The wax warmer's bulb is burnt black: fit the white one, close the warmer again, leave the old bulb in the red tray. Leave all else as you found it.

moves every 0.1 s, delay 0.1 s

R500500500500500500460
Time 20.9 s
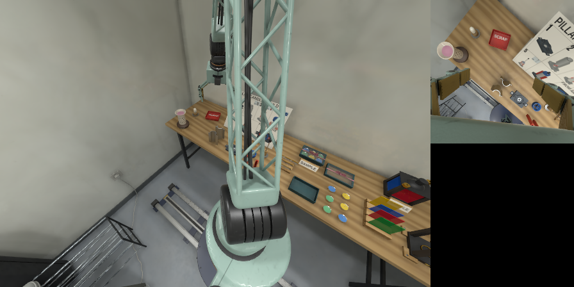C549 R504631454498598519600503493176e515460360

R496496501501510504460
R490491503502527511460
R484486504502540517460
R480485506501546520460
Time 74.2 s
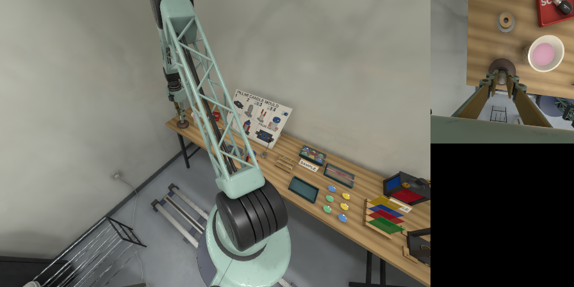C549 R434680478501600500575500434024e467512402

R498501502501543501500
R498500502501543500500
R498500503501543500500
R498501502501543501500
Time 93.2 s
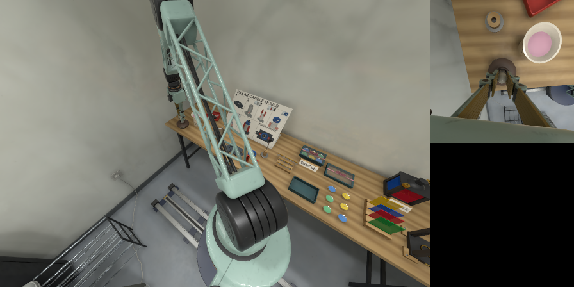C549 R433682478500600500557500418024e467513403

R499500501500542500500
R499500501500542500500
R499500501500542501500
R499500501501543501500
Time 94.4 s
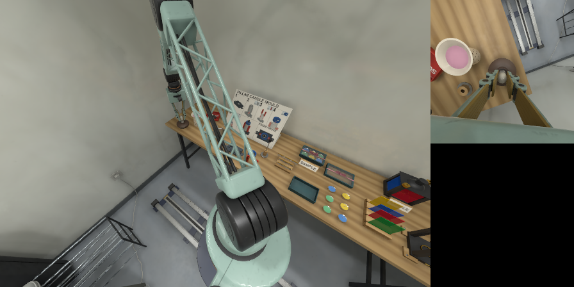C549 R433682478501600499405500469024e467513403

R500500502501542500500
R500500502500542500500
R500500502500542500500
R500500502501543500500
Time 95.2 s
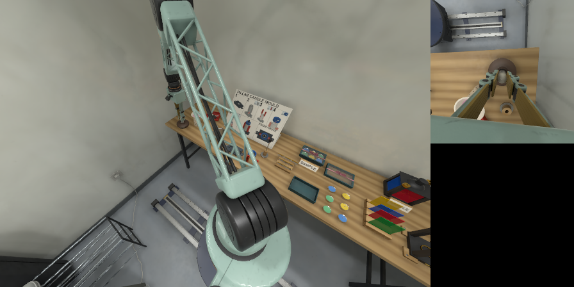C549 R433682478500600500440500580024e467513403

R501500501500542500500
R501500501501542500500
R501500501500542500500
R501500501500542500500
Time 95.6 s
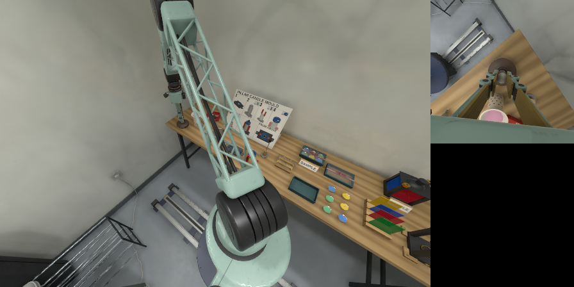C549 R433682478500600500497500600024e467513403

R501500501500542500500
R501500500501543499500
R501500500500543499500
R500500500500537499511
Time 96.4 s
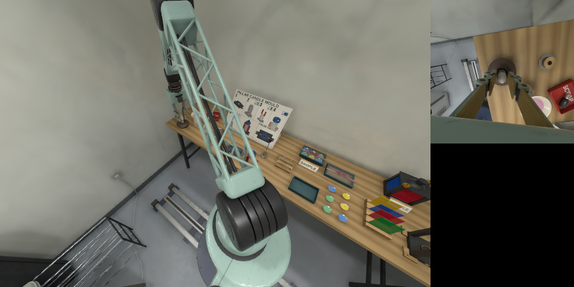C549 R433682479500600500581500559035e467513403

R500500500500480500500
R501500500500465500500
R500500500500459500500
R500500500500458500500
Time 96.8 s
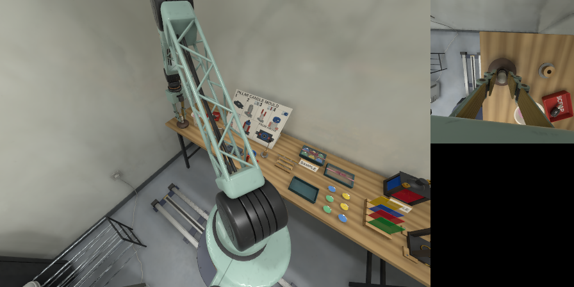C549 R433682479500600500562500578035e467513403

R500500500500458500500
R500500500500459500500
R500500500500459500500
R500500500500459500500
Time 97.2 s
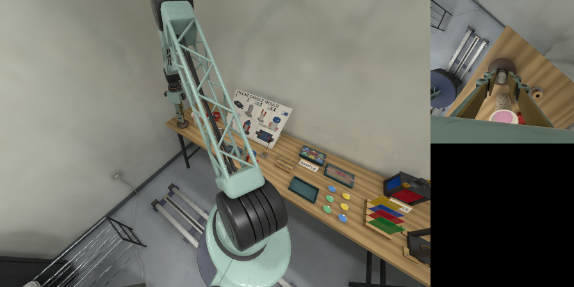C549 R433682479500600500506500600035e467513403

R500500500500459500500
R500500500500459500500
R500500500500459500500
R500500500500470500500
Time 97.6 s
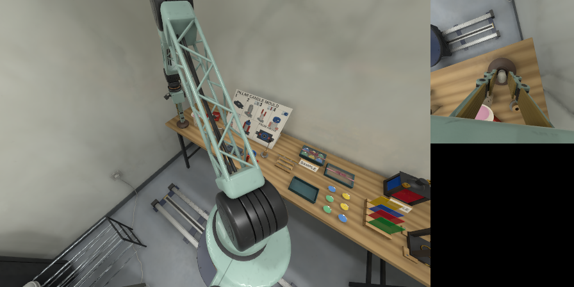C549 R433682479500600500449500586035e467513403

R500500500500487500500
hold
R500500500500501500484
hold
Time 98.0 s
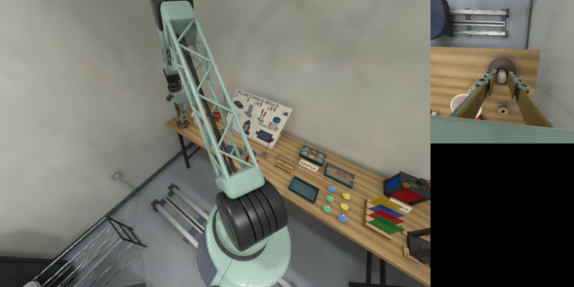C549 R433682479500600500428500569035e467513403

R500500500500500500500
hold
hold
hold
R500500500500501500493
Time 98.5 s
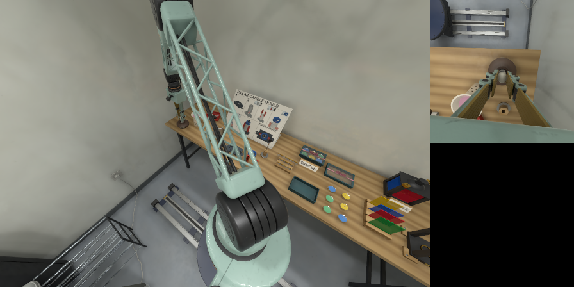C549 R433682478500600500428500569024e467513403

R500500500500512500504
R500500500500528500500
R500500500500539500500
R500500500500542500500
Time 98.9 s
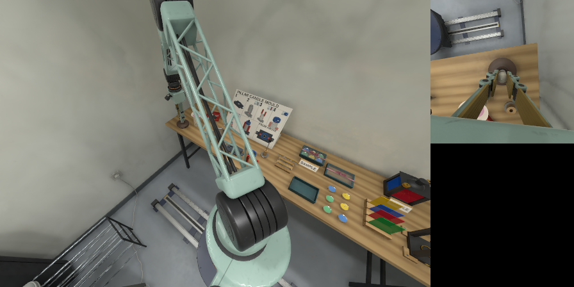C549 R433682478500600500448500586024e467513403

R499500501500541500500
R499500501500541500500
R499500501500541500500
R500500501500542500500
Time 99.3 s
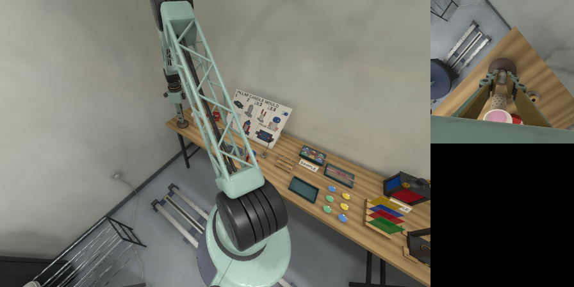C549 R433682478500600500507500600024e467513403

R500500501501542500500
R499500501501541500500
R499500501501541500500
R500500501500536501517
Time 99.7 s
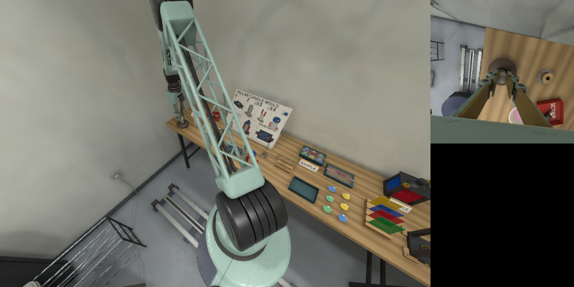C549 R433682478501600500562500578024e467513403

R500500501500522501500
hold
hold
hold
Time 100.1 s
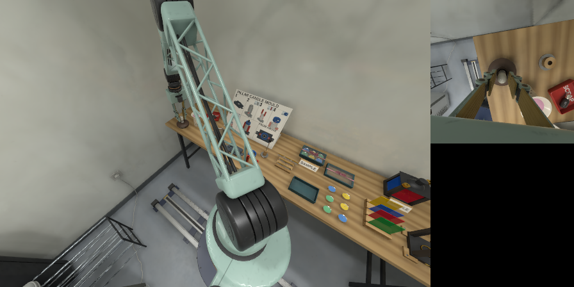C549 R433682479500600500581500559041e467514403

hold
hold
hold
R500500500500483500500
R500500500500466500500
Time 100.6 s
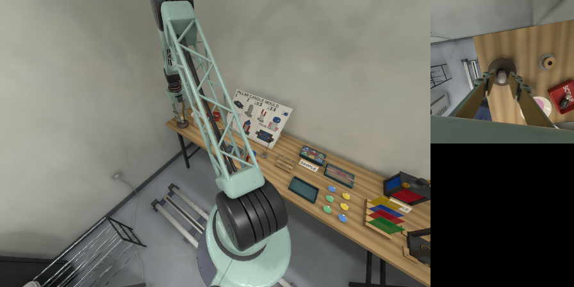C549 R433682479500600500580500561042e467513403

R500500500500467500478
R500500500500483500500
hold
hold
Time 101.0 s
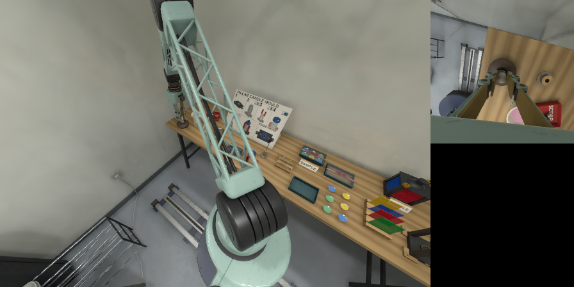C549 R433682479500600500552500585025e467513403

hold
hold
R500500500500506500493
R500500500500516500504
R500500500500524500500
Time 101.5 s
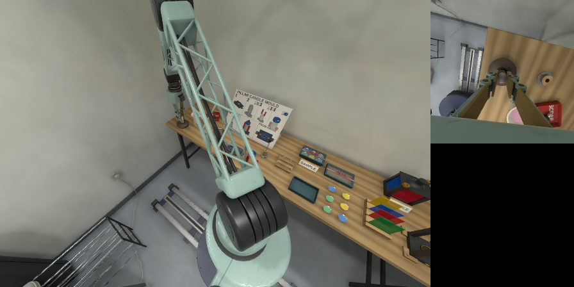C549 R433682478500600500554500584024e467513403

R500500500500527500500
R500500500500522500517
hold
R500500500500503500500
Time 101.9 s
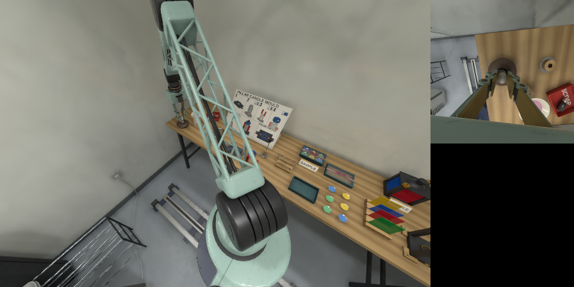C549 R433682478500600500579500561034e467513403

hold
hold
hold
R500500500500483500500
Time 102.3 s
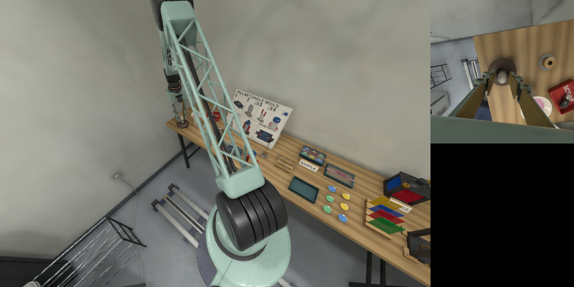C549 R433682478500600500581500559042e467513403

R500500500500465500500
R500500500500457500500
R500500500500458500500
R500500500500458500500
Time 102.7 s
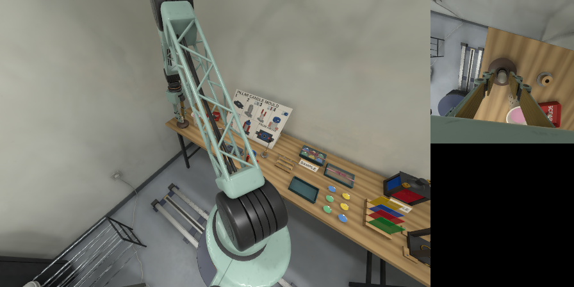C549 R433682478500600500545500589042e467513403

R500500500500457500500
R500500500500457500500
R500500500500458500500
R500500500500458500500
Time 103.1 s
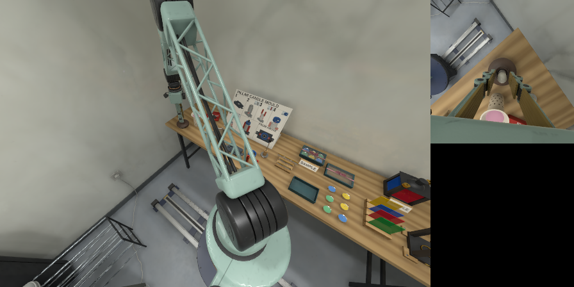C549 R433682478500600500484500599042e467513403

R500500500500458500500
R500500500500463500500
R500500500500478500500
hold
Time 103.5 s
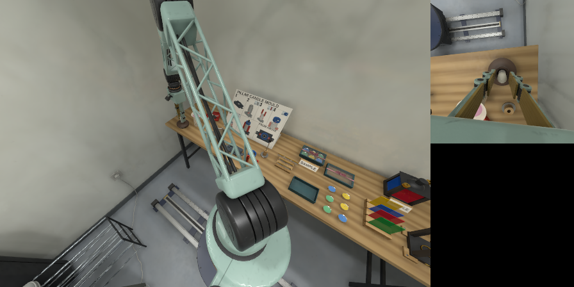C549 R433682478500600500434500575042e467513403

hold
R500500500500501500475
hold
hold
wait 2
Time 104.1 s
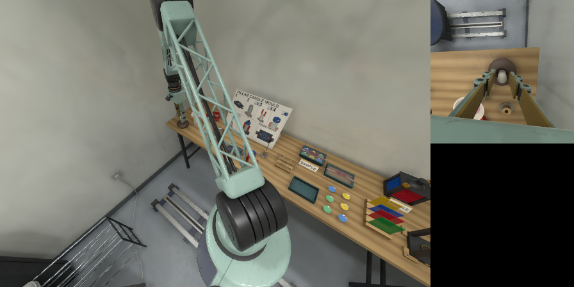C549 R433682478500600500433500574042e467513403

hold
hold
hold
R500500501500502500500
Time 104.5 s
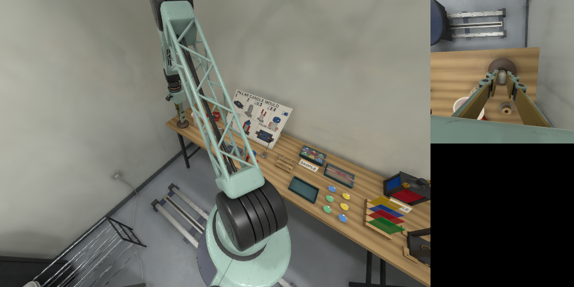C549 R433682478500600500433500574024e467513403

R500500501500509500500
R500500500500516500490
R500500500500519500500
R499500500500520500500
